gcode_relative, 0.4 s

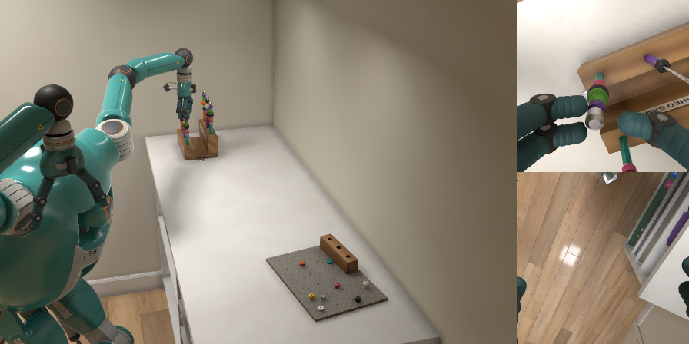R 278 -284 1166, -1 0 -100, 47 88 0, 126, tips 0 -75 146, 12 74 147, -12 74 147. L 65 801 969, 0 0 -100, -13 99 0, 22, tips 0 20 130, 12 -19 131, -12 -19 130. Base. Camera 971 -1208 1772, -26 86 -43, 96 29 0

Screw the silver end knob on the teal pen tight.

T2 G91 G1 X-2.8 Y-1.8 Z-0.5 A0.1 B-0.1 C50.2 S20.6
T2 M100 (thumb) 0.0 -2.2 -0.1
